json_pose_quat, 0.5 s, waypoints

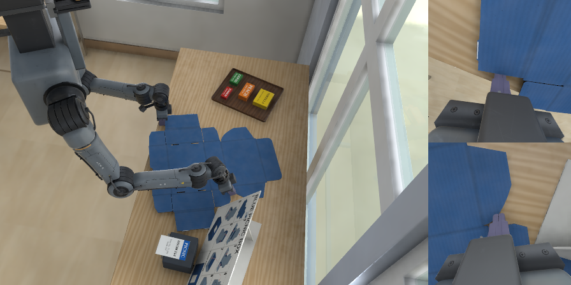R 573 -409 797, 37 -15 -92, -19 -98 8, 0. L 385 44 793, -4 0 -100, -19 -98 1, 0. Base. Camera 171 -1126 2324, 22 53 -82, 94 -33 4
{"right": {"position": [0.573, -0.409, 0.797], "rotation": [0.059, 0.975, -0.087, 0.197], "gripper": 0.000}, "left": {"position": [0.385, 0.044, 0.793], "rotation": [0.002, 0.995, -0.098, -0.021], "gripper": 0.000}, "base": [0.000, 0.000, 0.000]}

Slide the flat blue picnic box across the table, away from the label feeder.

{"right": {"position": [0.567, -0.406, 0.784], "rotation": [0.061, 0.977, -0.087, 0.187], "gripper": 0.005}, "left": {"position": [0.389, 0.047, 0.793], "rotation": [-0.003, 0.995, -0.096, -0.019]}}
